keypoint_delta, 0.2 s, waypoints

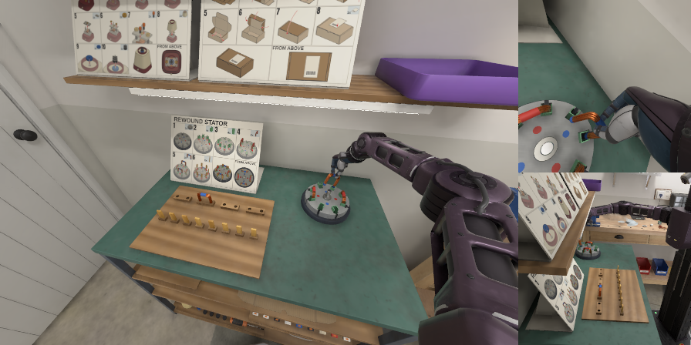R 303 448 531, -6 99 -13, -13 12 98, 2, tips 13 28 104, 13 48 105, 5 37 54, -8 35 49, -18 34 44. Base. Head -7 39. Camera 1417, 0 63 77, 100 0 0

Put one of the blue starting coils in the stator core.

R480492489524502520528500511t501508497i502492496m500500499r500500499l500500500 B500499501 E501501
